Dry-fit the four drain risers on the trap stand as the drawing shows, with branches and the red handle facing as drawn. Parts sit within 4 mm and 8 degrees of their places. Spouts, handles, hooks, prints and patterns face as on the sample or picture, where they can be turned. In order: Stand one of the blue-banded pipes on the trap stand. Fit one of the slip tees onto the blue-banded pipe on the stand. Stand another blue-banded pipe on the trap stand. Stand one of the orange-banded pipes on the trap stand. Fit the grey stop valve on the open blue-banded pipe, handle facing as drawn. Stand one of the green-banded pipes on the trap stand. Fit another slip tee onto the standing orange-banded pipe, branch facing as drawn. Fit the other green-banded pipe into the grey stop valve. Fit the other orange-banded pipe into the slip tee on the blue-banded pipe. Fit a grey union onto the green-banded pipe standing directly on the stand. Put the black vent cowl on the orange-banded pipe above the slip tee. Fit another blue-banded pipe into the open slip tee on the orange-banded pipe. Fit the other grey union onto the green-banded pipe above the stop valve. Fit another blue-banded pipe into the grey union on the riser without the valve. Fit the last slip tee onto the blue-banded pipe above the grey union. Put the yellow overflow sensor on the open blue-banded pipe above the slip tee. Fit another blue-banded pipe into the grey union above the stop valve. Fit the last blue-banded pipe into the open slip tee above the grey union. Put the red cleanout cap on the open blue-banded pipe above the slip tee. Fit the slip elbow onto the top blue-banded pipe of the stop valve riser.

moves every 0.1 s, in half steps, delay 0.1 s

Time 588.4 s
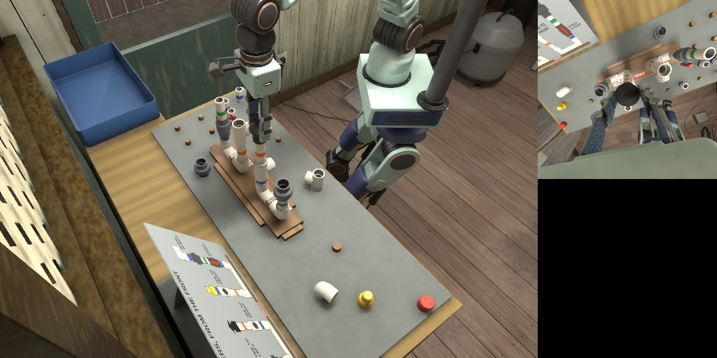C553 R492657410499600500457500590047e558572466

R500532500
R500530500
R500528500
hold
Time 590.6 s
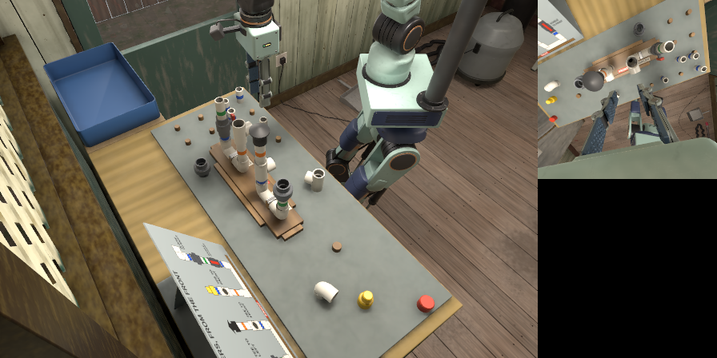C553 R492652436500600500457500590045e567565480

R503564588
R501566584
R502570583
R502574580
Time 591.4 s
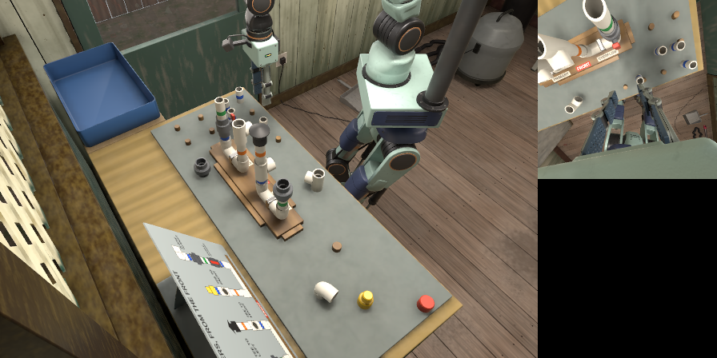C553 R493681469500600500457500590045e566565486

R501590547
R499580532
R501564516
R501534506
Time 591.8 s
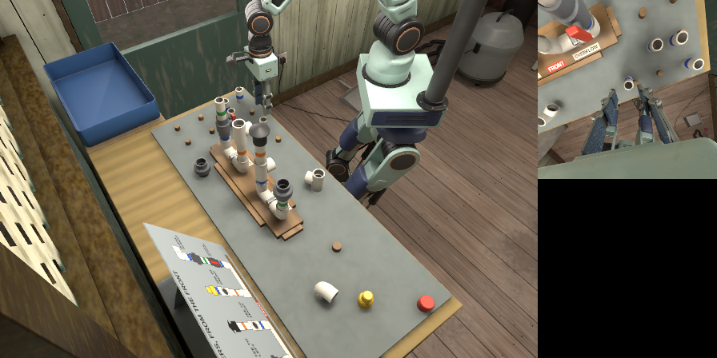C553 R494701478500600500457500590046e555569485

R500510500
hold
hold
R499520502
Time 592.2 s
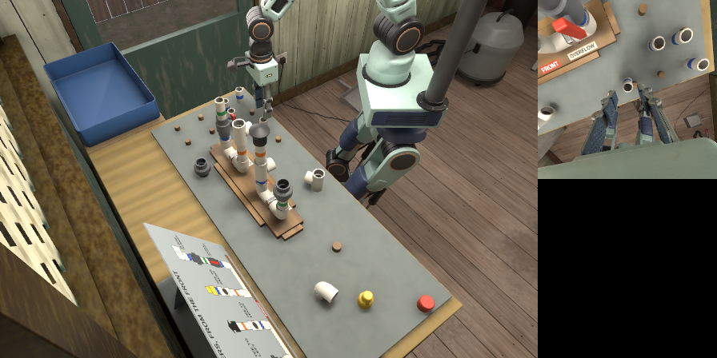C553 R494702478500600500457500590046e554569485

R500542503e473514486
R502548501
R501542498
R500530500
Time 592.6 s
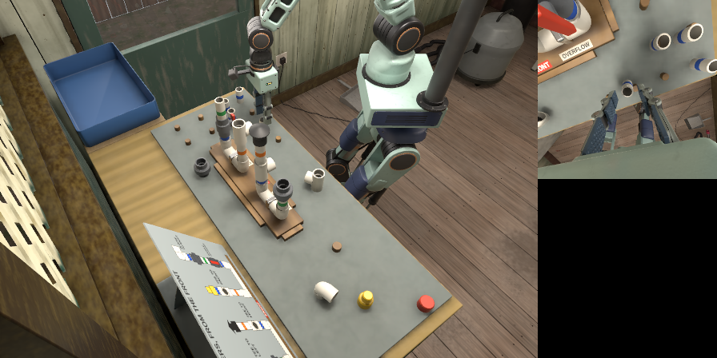C553 R494711478500600500457500590046e548573483

R500522500
R500510500
hold
hold
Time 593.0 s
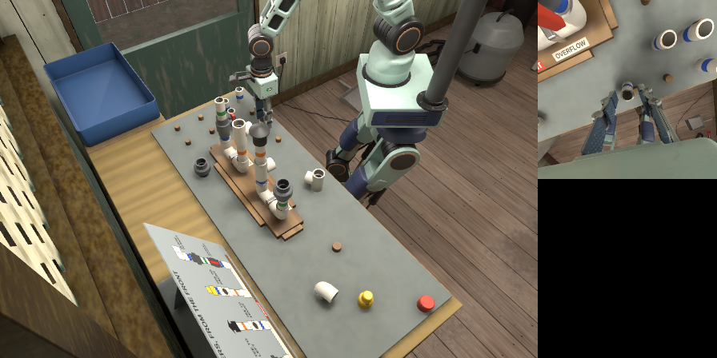C553 R494714478500600500457500590045e546574482

R500500500499500502460
R500500500499500502460
R500500500500500500460
R500500500500500500460
hold
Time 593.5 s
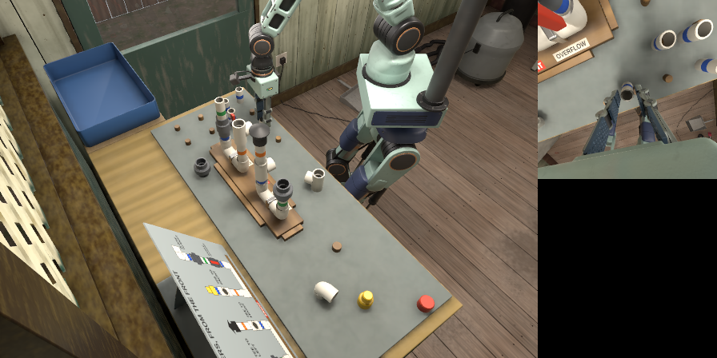C553 R494714478499600500457500590028e546574483

hold
hold
hold
hold
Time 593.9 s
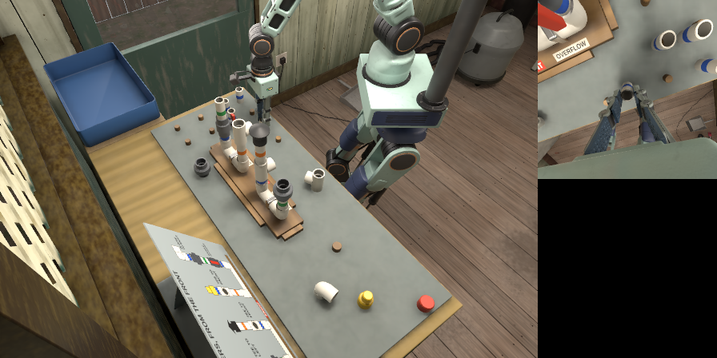C553 R494714478499600500457500590025e546574483

hold
R500468500
R500432497
R497406488
R490398476
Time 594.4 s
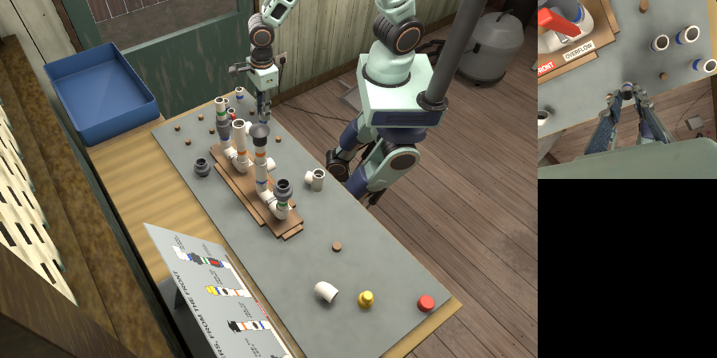C553 R493702477499600500457500590025e555569484

R485398462
R483400451501498498500
R482406440
R477410432
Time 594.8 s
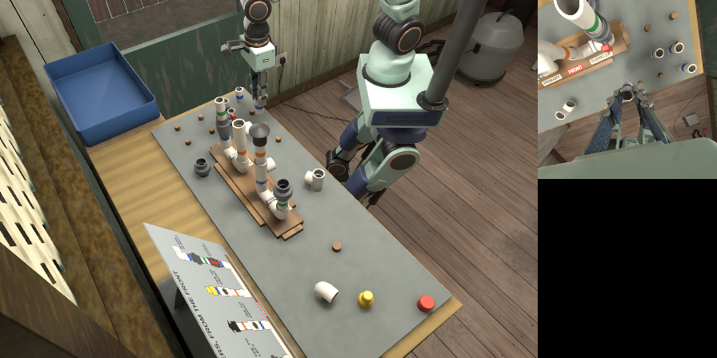C553 R490680467499600500456499590025e564565485

R475418428
R476420424
R474424420
R473426417
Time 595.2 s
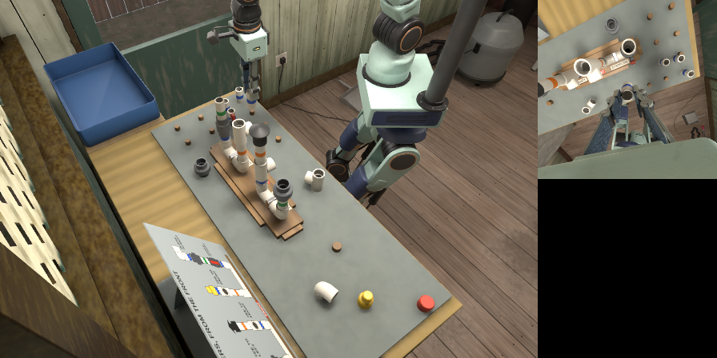C553 R485662452499600501456499590025e563566482

R471432413
R471444413
R477480429
R483512451
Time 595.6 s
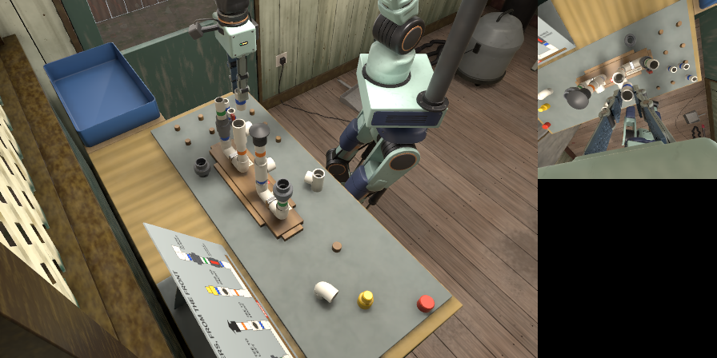C553 R479651435499600501456499590025e556570475

R490518476
hold
hold
hold
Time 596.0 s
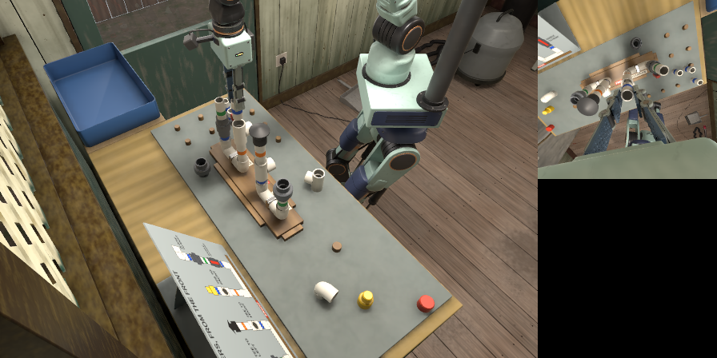C553 R478653432499600500456499590025e555571473

R500516500500502500500
R500530500
R500528500
R500518500
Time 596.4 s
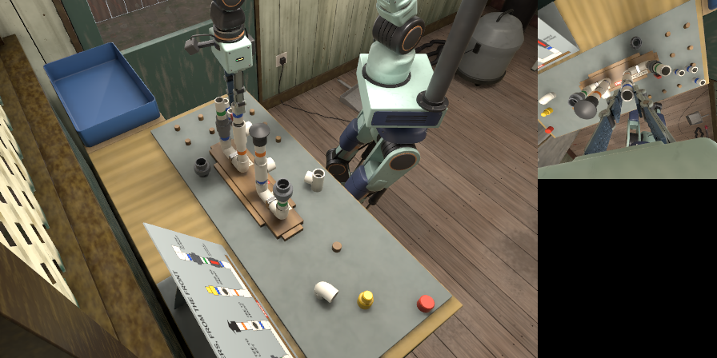C553 R478658431499600500457499590025e554572473

R500514500
R500516500
R500518500
R502522501
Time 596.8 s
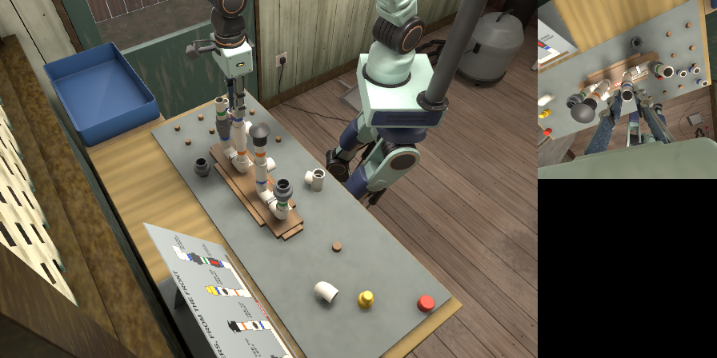C553 R478660432499600500457499590025e554572472

R500528500
R500528500
R500536500
R500540500
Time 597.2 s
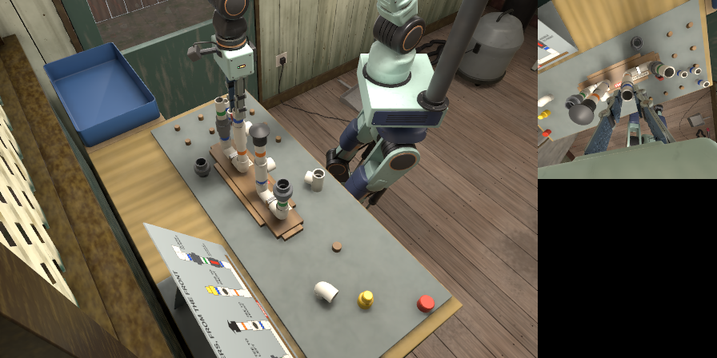C553 R478661432498600500457499590025e554572472

R502540501
R502538501
hold
hold
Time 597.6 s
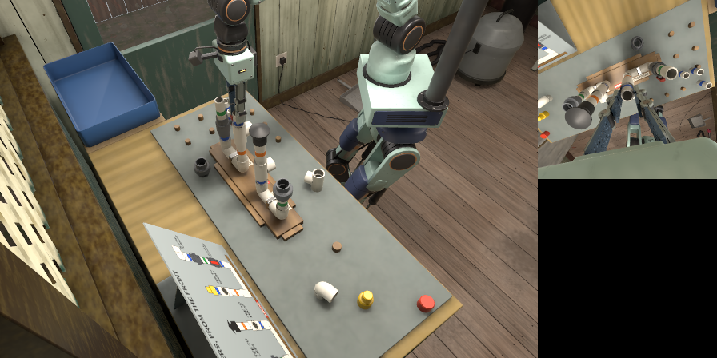C553 R478664432498600500457499590026e553572472

hold
R502514501
R502504501501500496520
R502500501
R500498500
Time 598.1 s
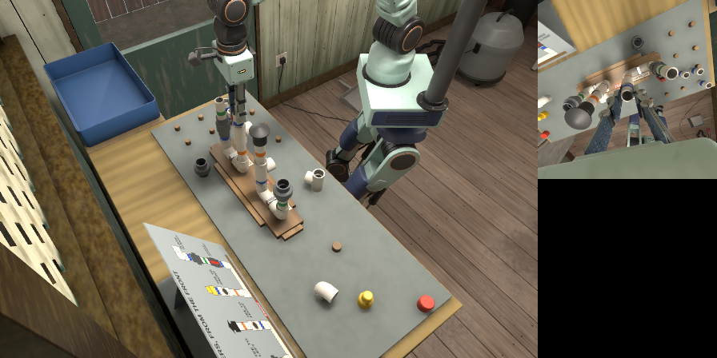C553 R478664432499600500457500590027e553572472

hold
R500496500500502500512
R500472500
R494446501500506500500
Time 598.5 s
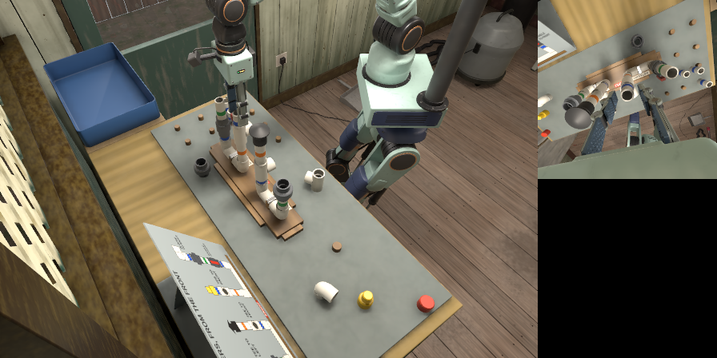C553 R478663432500600500458500591057e553572473

R470442503500516500500
R442456505500526500500e468524479
R421496507501532498500
R413532509501532498500
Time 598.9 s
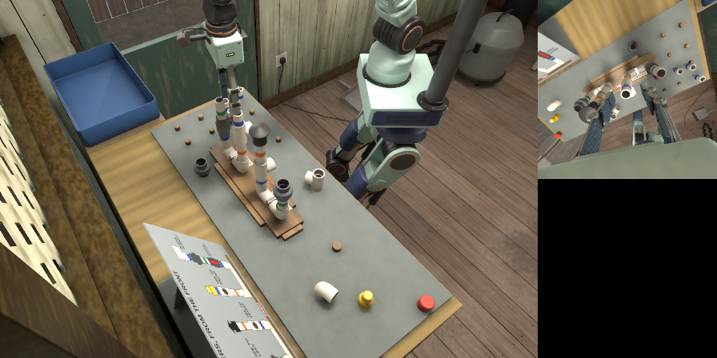C553 R472653432499600500468500595058e551574471

R417560509500532500500
R430574509500532503500
R444586506500532503500
R455594505499530502500
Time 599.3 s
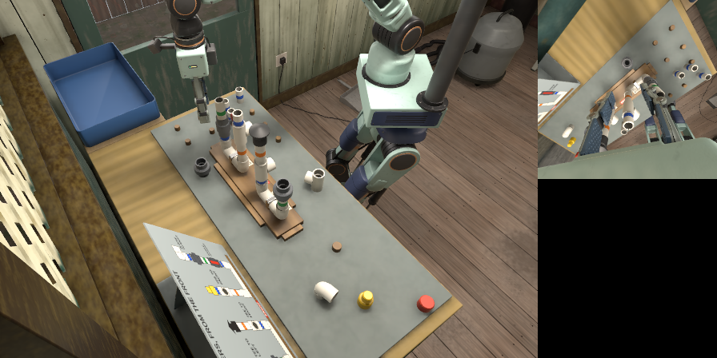C553 R455663434500600500491500600058e536586466

R468598504499530502500
R479598502499532502500
R487600501500532503500
R490598500502530501500
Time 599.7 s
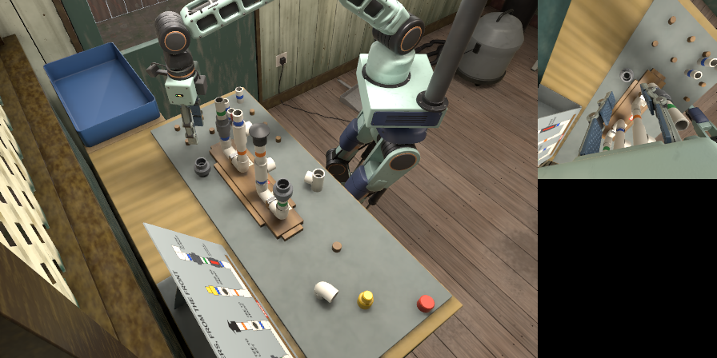C553 R447686435500600500518500598058e527597462

R496582499500524500500
R497558500499518502500
R500530503
R502510501
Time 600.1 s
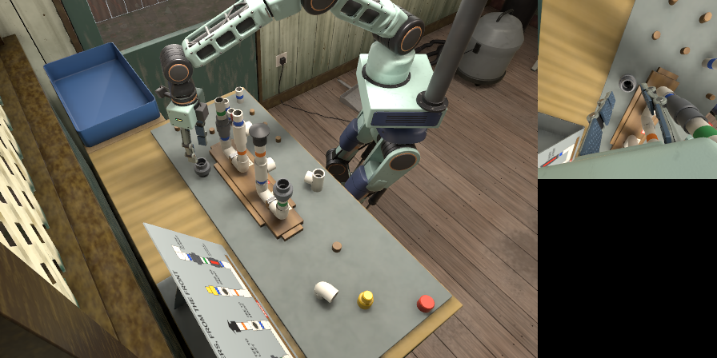C553 R446702435500600500533500594058e525602460

R500500500500500500500
hold
R500504500
R498520499
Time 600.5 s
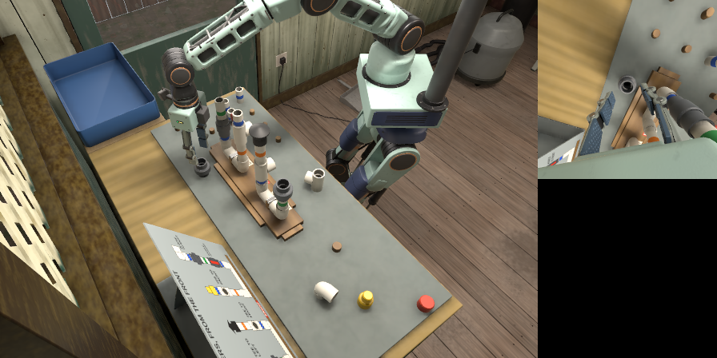C553 R446703435500600500534500594058e525602460

R500538500
R500544500
R500542500
R500532500
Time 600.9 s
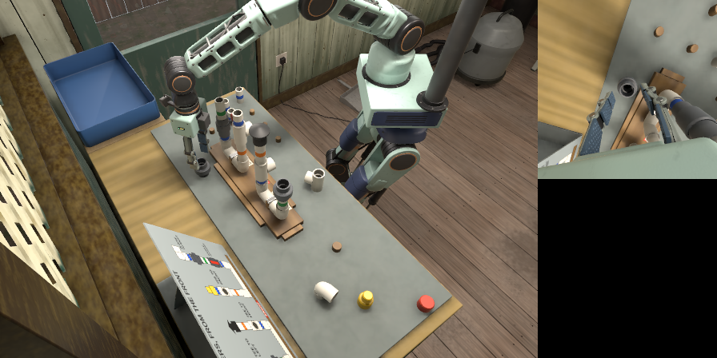C553 R446709435500600500534500594058e523604459

R500520500
R500510500
hold
R500500500
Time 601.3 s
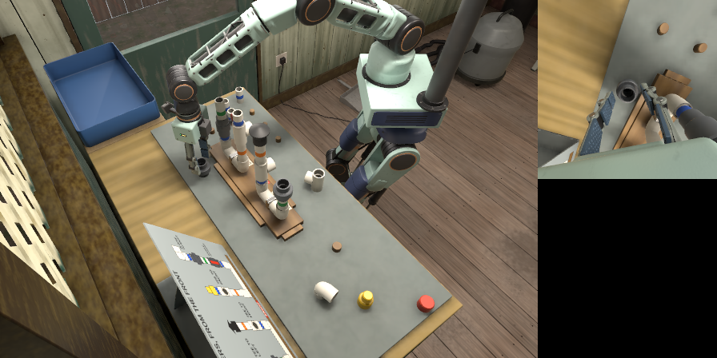C553 R446714435500600500534500594058e522607458

R500500500500500500460
R500500500500500500460
R500500500500500500460
R500500500500500500460
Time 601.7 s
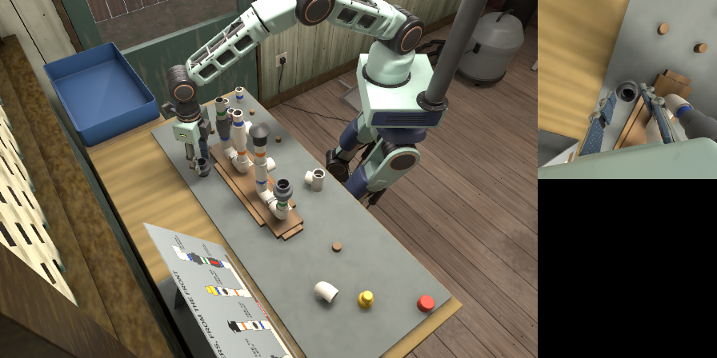C553 R446714435500600500534500594048e522607458

R500498500500500500465
hold
hold
hold
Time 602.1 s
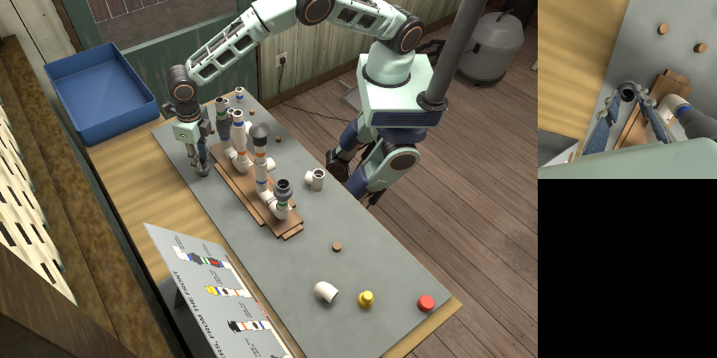C553 R446714435500600500534500594033e522607458

R500472500
R500442500
R502414501
R503404502
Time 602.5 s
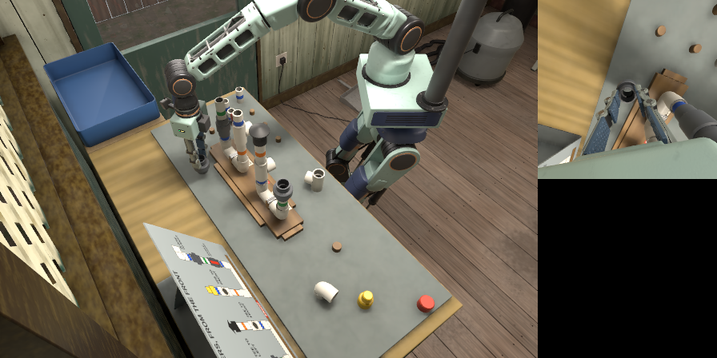C553 R446708435500600500534500594033e523604459

R503396502
R505398503
R505400506
R506400509
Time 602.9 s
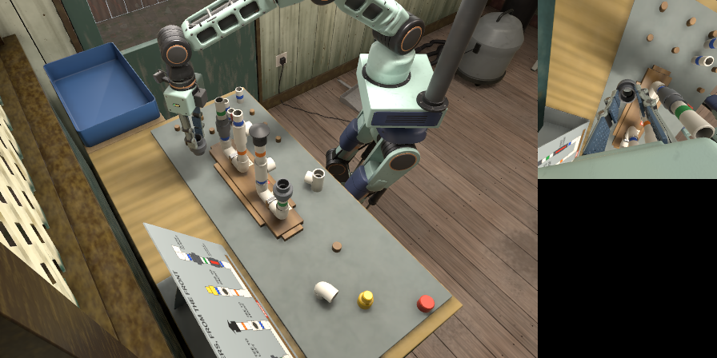C553 R447684436499600500534500594033e529594463

R511398513
R517400517
R527406524
R536416533
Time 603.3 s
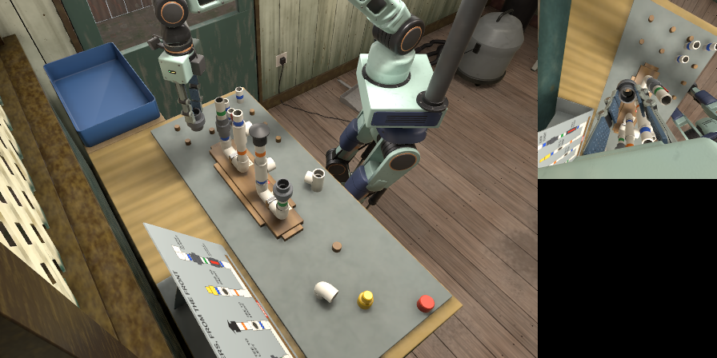C553 R450665438499600500534500594033e533589465

R549432548
R558456556
R550484551
R536506536
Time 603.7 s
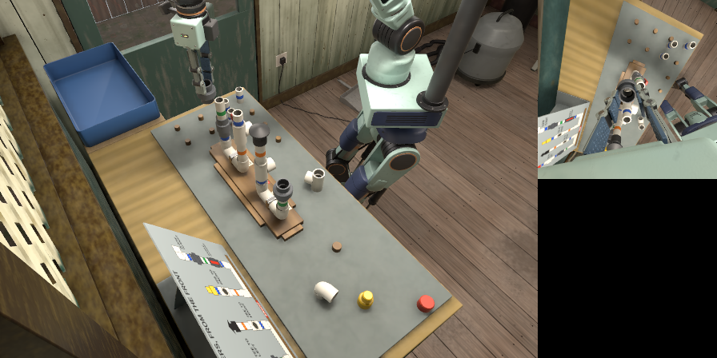C553 R460650448499600500534500594033e544577472

R517512517
hold
hold
hold
